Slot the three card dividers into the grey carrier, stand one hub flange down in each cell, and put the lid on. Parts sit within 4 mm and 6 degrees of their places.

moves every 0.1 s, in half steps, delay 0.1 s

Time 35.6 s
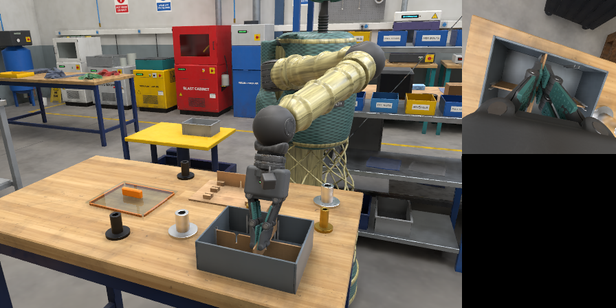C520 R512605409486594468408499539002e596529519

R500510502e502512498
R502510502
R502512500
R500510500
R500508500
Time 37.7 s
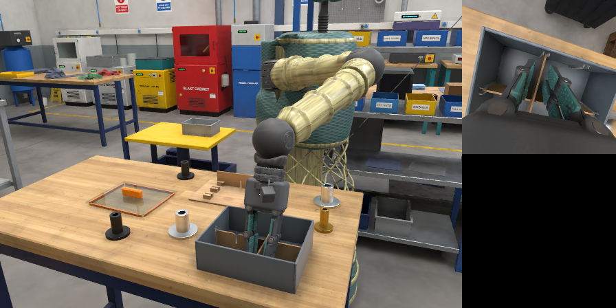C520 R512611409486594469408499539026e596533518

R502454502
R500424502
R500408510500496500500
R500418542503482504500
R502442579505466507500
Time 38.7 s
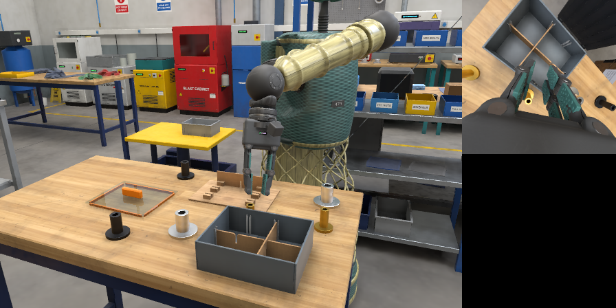C520 R513586442491593465401487489026e611506533

R501500613503448506500
R503500613502448502500
R503502611502448498500
R503504611505446495500
R501506611507446493500e467454509
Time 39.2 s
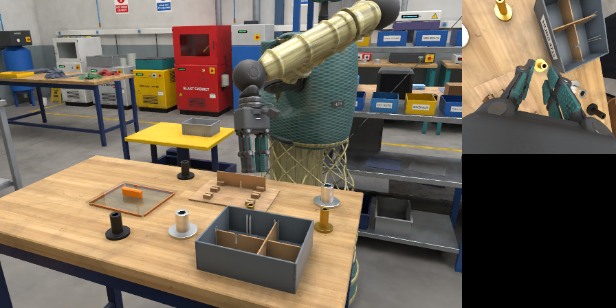C520 R514587473508593465419486443026e610490541

R502508609509448491500e460460502
R504512603510450488500e457464498
R502520595511452490500
R501528585509458493500
R502538566509468495500
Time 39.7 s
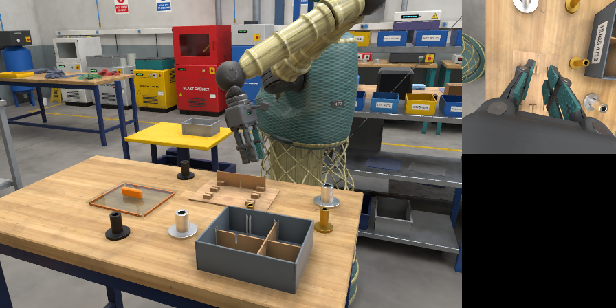C520 R514591500528594480451496413026e600481541

R501546548508476497500
R500542528506486497500
R500532510502494500500
R501516504
hold
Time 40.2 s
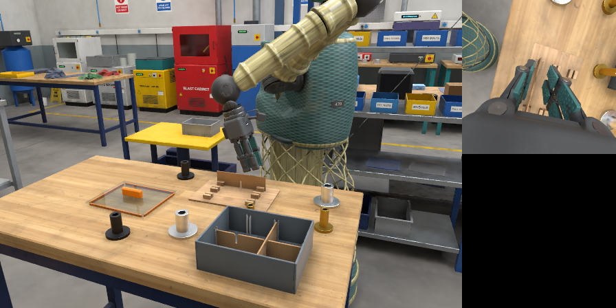C520 R514600506532594487462500408026e596484537

hold
hold
hold
R500500500
hold
R500500500
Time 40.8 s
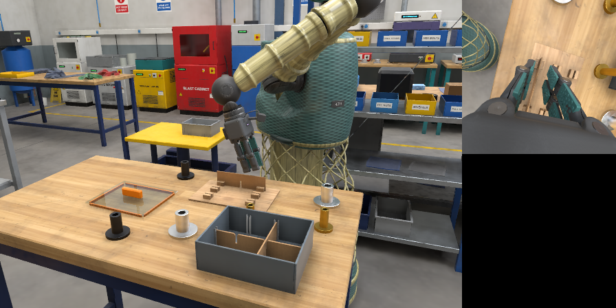C520 R514600506531594487462500408026e596484537

R500502498
hold
hold
R500498502
R500500502
R500512500
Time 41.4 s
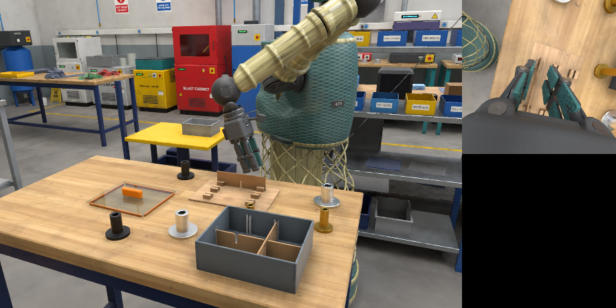C520 R514600506531594487462500408026e596484537

R500528500e496518486
R500538500e493526481
R500540502e491526481
R500532502
R500520502500500500500
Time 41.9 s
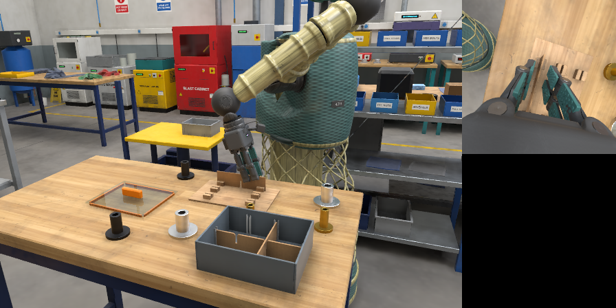C520 R514610506532594487462500408026e594489533

R500510502
hold
hold
hold
R502498500500500500474
hold
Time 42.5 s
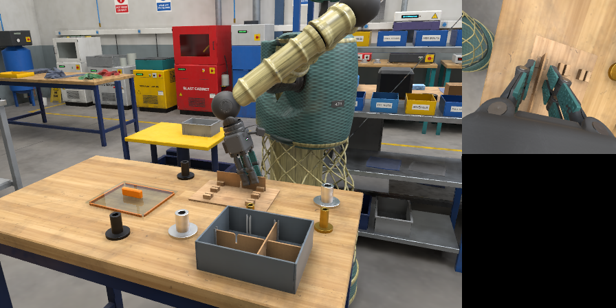C520 R514611506532594487462500408025e594490532

hold
hold
hold
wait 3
R500480500
R500454500
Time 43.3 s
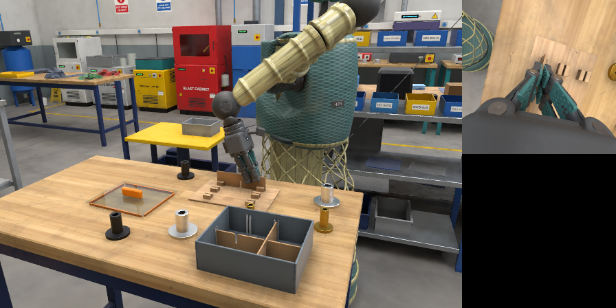C520 R514609506532594487462500408002e594489533

R500426502
R499410496500502500500e518460536
R495416470500514500500e518472528
R491432441502528500500e515486516
R485456415502540500500e508508499
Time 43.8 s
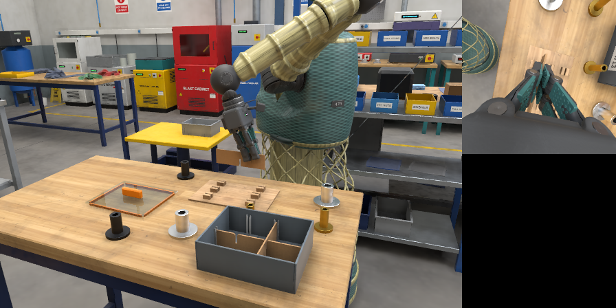C520 R513588500530594484452500412002e599481541

R481478402500550502500
R480490396498554502500
R481496392498554502500
R479498392498556502500
R479502392500556502500
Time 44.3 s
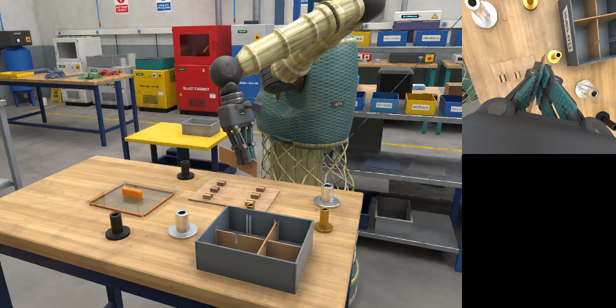C520 R507585471518595473416500446002e599490535

R480502394500554502500
R480502394498554502500
R480502398498554502500
R483504401498552500500e491558469
R482504406498548500500
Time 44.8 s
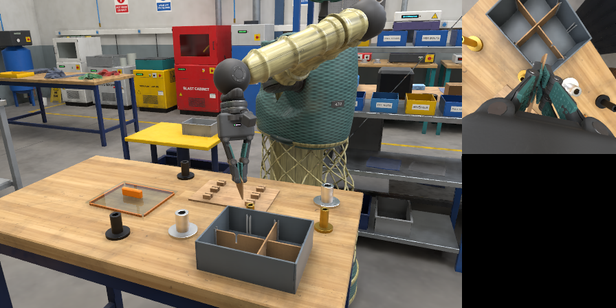C520 R502585445503595470401500489002e598500529

R482508412500544500500
R484510422500542502500
R487512429498538502500
R488516437498532500500
R488520447498528500500
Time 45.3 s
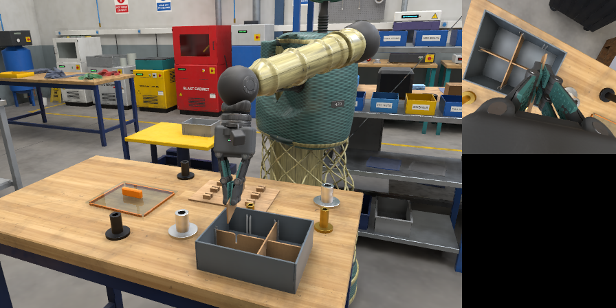C520 R498588422490596473405499530002e590517519

R493524465498518500500
R497524482500510500500
R499512496
hold
hold
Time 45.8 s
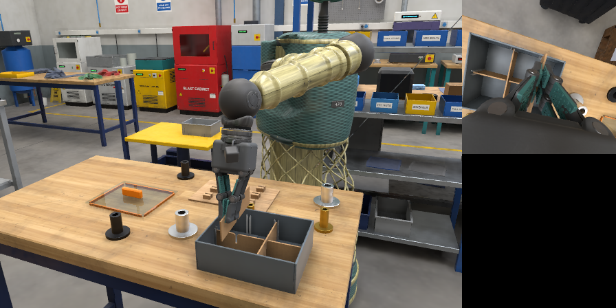C520 R497592416488596473408499539002e588522517

hold
hold
R500502500
R500506502498500500500
R500510502
R500510502
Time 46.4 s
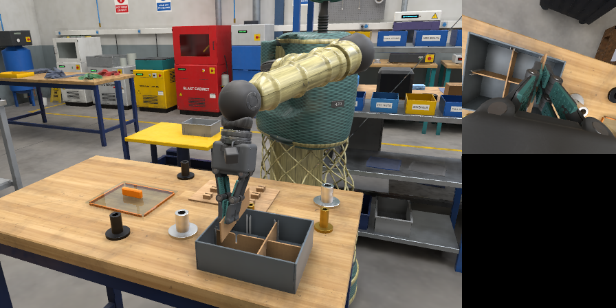C520 R497593416488595473408500539002e588523517

R500510500
R500508498
R500508498
R500508498498500500500
R500510500496500501500
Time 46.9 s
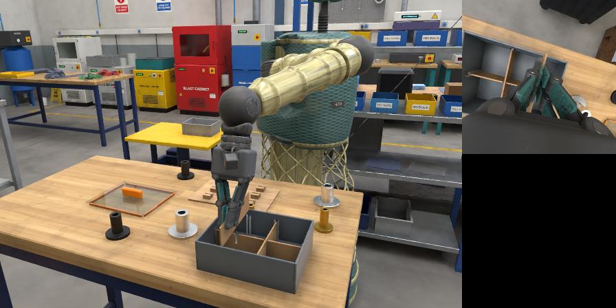C520 R496596416488595472408500539002e588524517

R502510502496500503500
R503508504496500503500
R503508504496500503500
R500510502
R498510502498500500500
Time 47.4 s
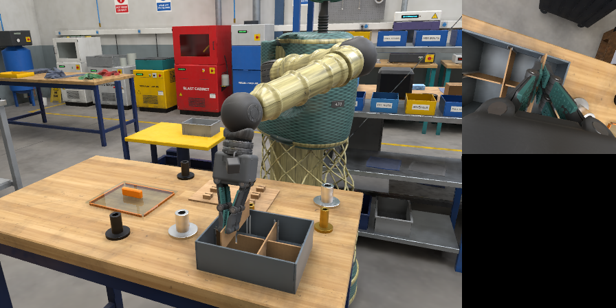C520 R497599416486594469408499539002e590526517

R500510502
R500510502498500500500
R502510502
R502510502
R500510500
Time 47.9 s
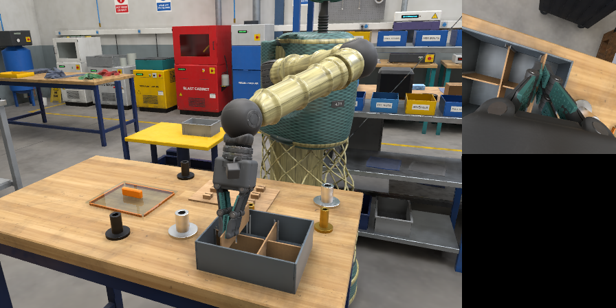C520 R497602417486594468408500539002e590527517

R500508500
R500508500
R502508502
R502510502
R500510500
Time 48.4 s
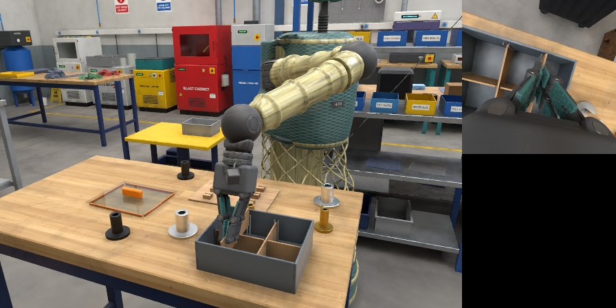C520 R497605417486594468408500539002e590528517

R500510500
R500508502
R500508502
R500510502
R500510500
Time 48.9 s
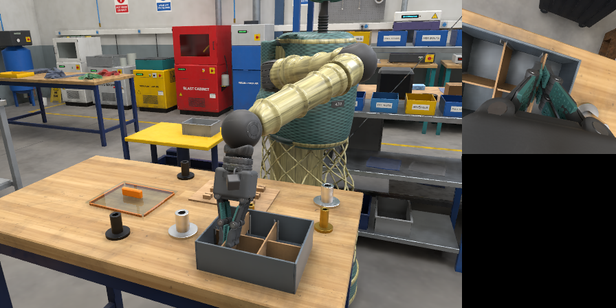C520 R497608417486594468408500539002e590530516

R500510500
R502510502
R502510502
R500506500
hold
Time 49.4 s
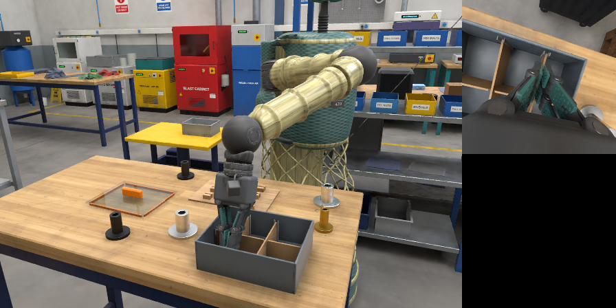C520 R497611416486594468408500539002e590531516

hold
hold
R502498502500500500520
hold
hold
hold
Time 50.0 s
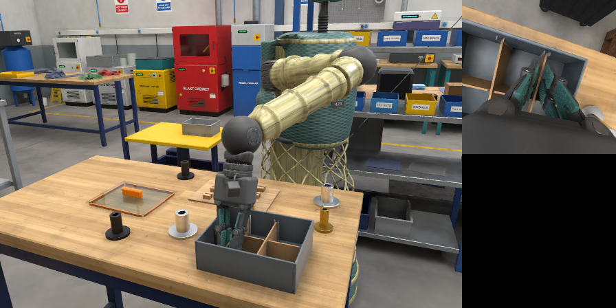C520 R497611417486594468408500539026e590531516

hold
hold
hold
R500480500
R500458500
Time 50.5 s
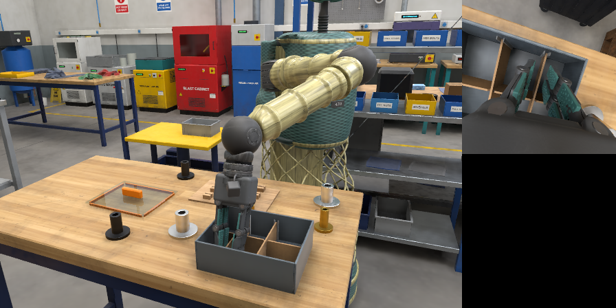C520 R497611417486594468408500539026e590530516

R500432502
R497418507500500500532
R481420521
R460436543
R440460560498500500500
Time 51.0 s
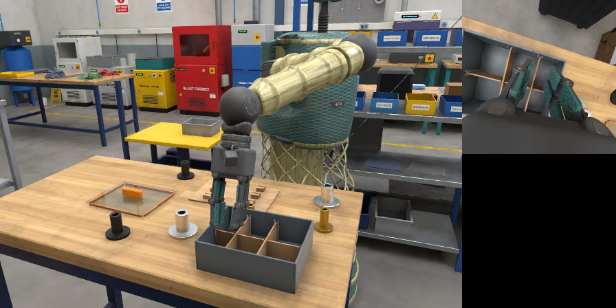C520 R494592420486594468408500539054e589519518

R433482567
R432496569e484482500
R435502567500500502500
R441512564
R446520557
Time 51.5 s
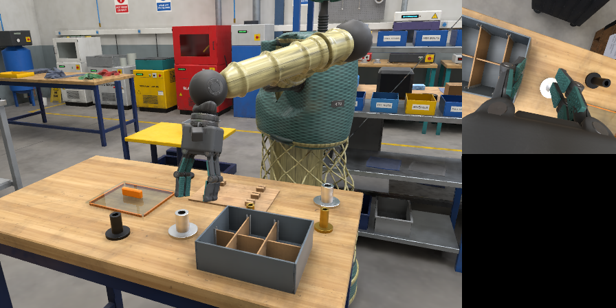C520 R476589438486593467408500539058e584513519

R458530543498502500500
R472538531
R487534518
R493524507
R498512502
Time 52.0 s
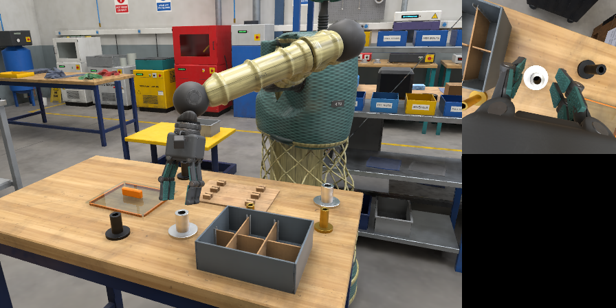C520 R467598447486593466408500539058e580514517

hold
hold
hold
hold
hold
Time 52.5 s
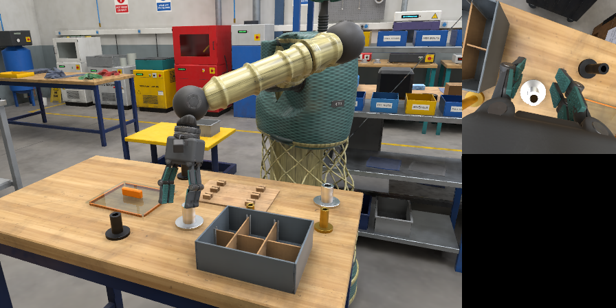C520 R467599447486593466408500540058e580515517

R500484502
R503470504
R504464512
R505470519
R504498516
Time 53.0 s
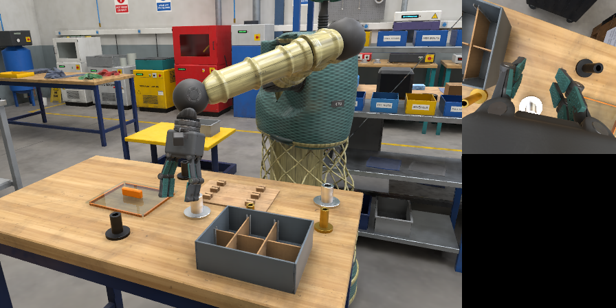C520 R467593449485593466408500540058e582511518

R503528510502500500500
R501536504
R500524500
R502510502
hold
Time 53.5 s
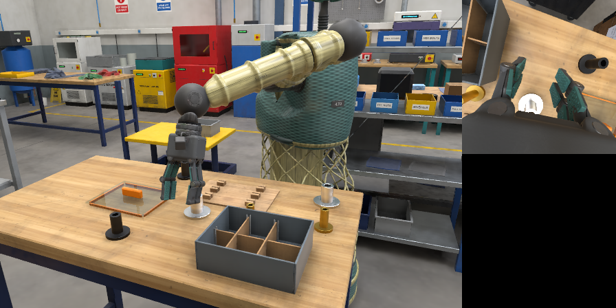C520 R467599450486593467408500540058e582514518

hold
hold
hold
hold
hold
hold
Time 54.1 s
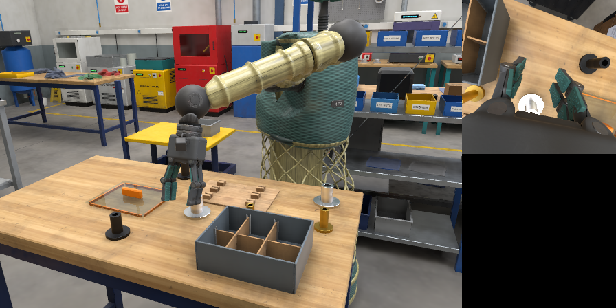C520 R468599450486593467408500540058e582514518

R504484512
R508470527
R516470554500502500500
R522484578502502500500
R522502576
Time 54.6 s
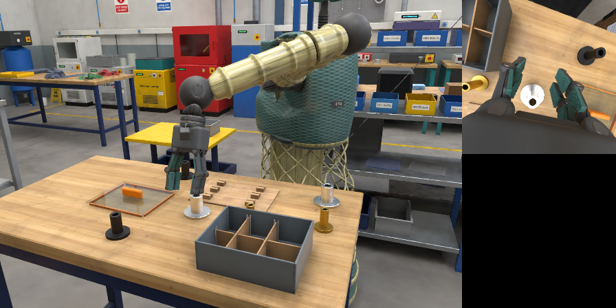C520 R471594461485593467408500540058e587508521

R518516562502502500500
R510524539
R507522519
R503514508
hold
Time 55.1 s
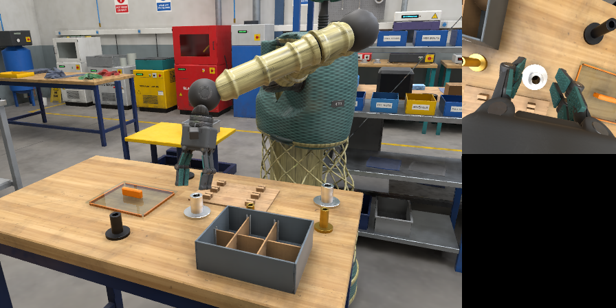C520 R473599471485593468409500541058e591507523

hold
hold
hold
R500512500e501514496
R500524500
R502530500
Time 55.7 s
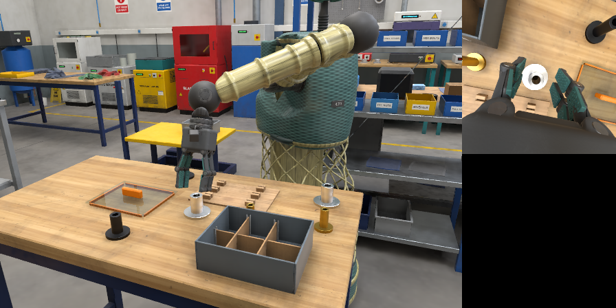C520 R473601471485594468409500541058e591510522

R502530502
R500524502
R500516502
hold
hold
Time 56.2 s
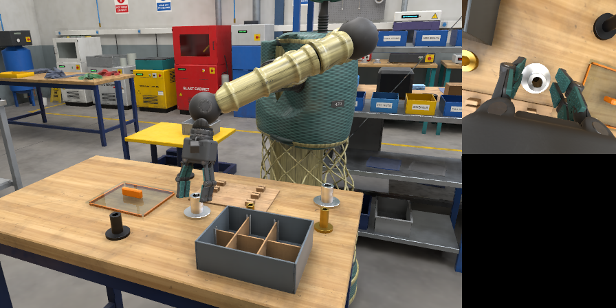C520 R473607471485594468409500541058e591513521

R502498500
hold
R500500500502500500460
R500500500502500500460
R500498500500500500460
hold
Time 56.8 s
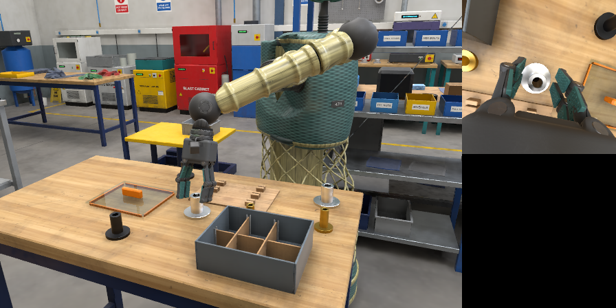C520 R473607471486594469409500541058e591513521

hold
hold
R500500502500500500460
R502500502500500500490
R502500500500500500490
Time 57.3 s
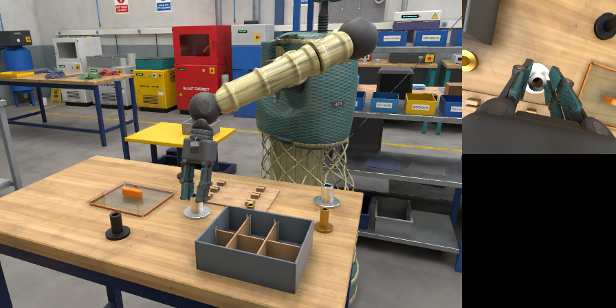C520 R474607471486594469409500541032e591512521

R500500500500500500490
R500500500
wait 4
R500480500
R500454500
R502424502
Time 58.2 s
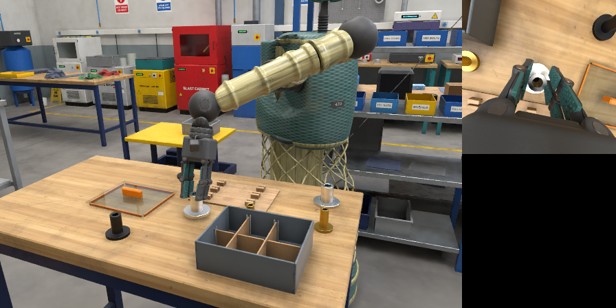C520 R473603470486594469409500541032e591510522

R504404499
R515406479
R530424457
R547452434e530506510
R559474420500498500500
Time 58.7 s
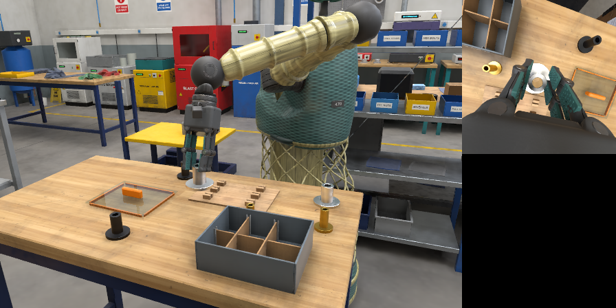C520 R480582462486594469409500541032e596503527

R564488413
R563492411
R562496414
R563498411498498500500
R563498411
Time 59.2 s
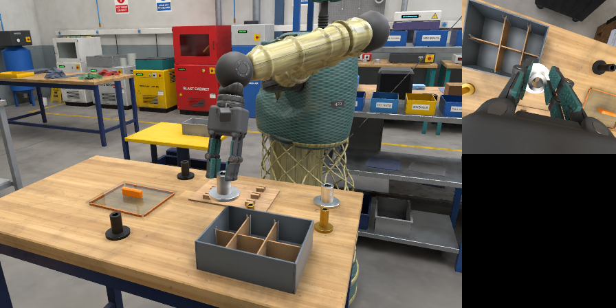C520 R497580437486594469408499540032e601510526

R562500416
R559500420
R557502422
R552506427
R548508432498498500500
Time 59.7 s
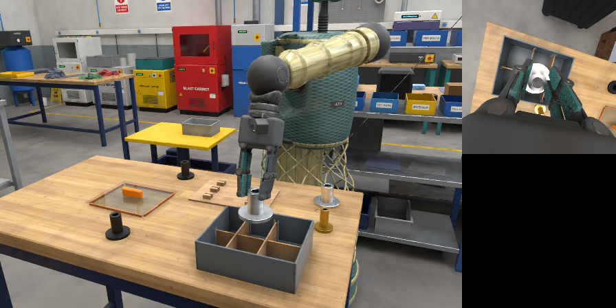C520 R513581415486594469408499540032e600517523

R542514441
R533518450
R521520468
R512520484
R503510495
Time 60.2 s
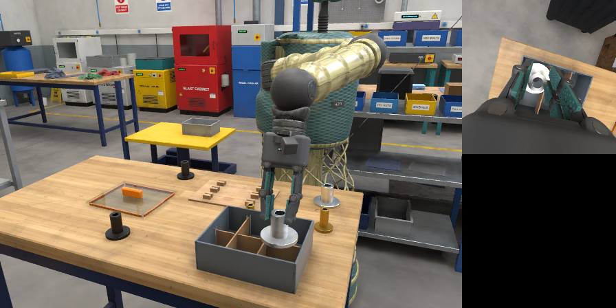C520 R521587403486594468408499539032e598524520

hold
hold
R500498502
hold
hold
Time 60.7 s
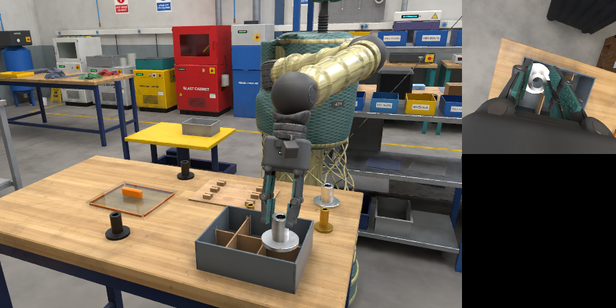C520 R521587403486594468408499539032e598524520

hold
hold
hold
R500496502
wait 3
R500518500
R500540500
R500556500
R500560502
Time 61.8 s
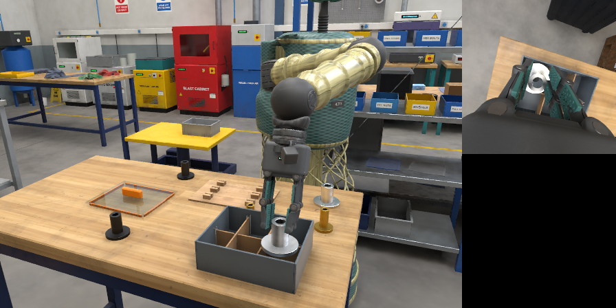C520 R521593403486594468408499539032e598528519

R500552502
R500540502
R500528502
R500520502
hold
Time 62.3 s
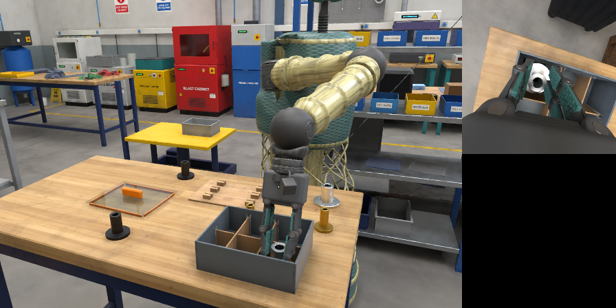C520 R521605403486594468408499539032e598533519

R500500502
hold
hold
R500500502500500500510
R500500502500500500505
hold
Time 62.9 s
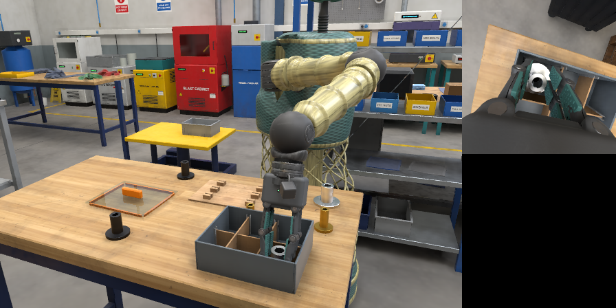C520 R521606403486594468408499539043e598533519

hold
hold
hold
R500478500
R502454502
R508430515500498500500e514468510
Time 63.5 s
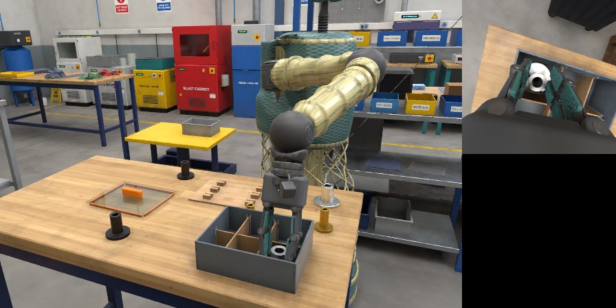C520 R521603403486594468408499539038e598531519

R514424524e523458519
R513450518500498500500e508448515
Re485440508
Re474442504
R500500498e470444505
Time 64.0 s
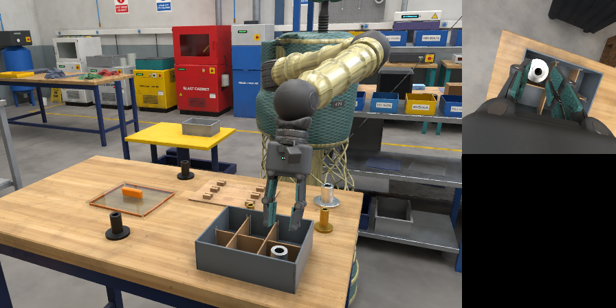C520 R523592407486594468407500538038e598517522

Re469444507
Re469448507
Re466450505
Re462452506
R500498502e458454504
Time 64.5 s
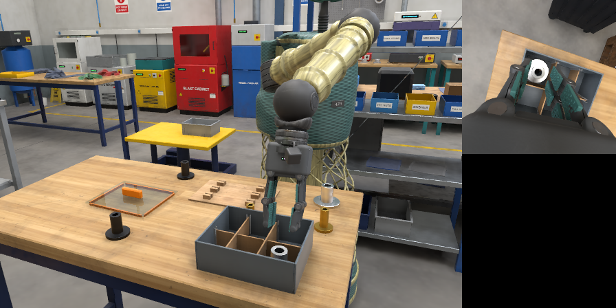C520 R523591406486594468407499538038e589502524

R502496502e458456506
R508494511500498500520e467454511
R527488544500494500500e501440532
R546480578500490498500
R557478596502486500500
